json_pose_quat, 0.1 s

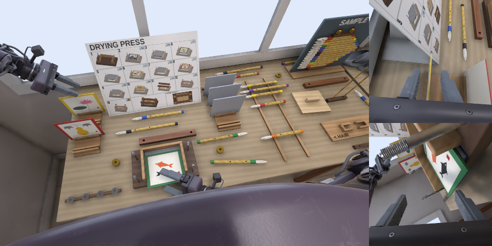R 268 17 856, 57 78 -24, -39 0 -92, 82. L 652 300 939, -3 -64 -77, -100 0 3, 35. Base. Head -12 59. Camera 122 -13 1457, 50 -10 -86, -20 -98 0
{"right": {"position": [0.268, 0.017, 0.856], "rotation": [0.607, -0.701, 0.362, -0.094], "gripper": 0.082}, "left": {"position": [0.652, 0.300, 0.939], "rotation": [0.254, 0.667, -0.661, 0.230], "gripper": 0.035}, "base": [0.000, 0.000, 0.000], "head": [-0.202, 1.030]}

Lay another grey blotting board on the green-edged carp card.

{"right": {"position": [0.269, 0.015, 0.856], "rotation": [0.608, -0.701, 0.361, -0.094]}, "head": [-0.199, 1.027]}
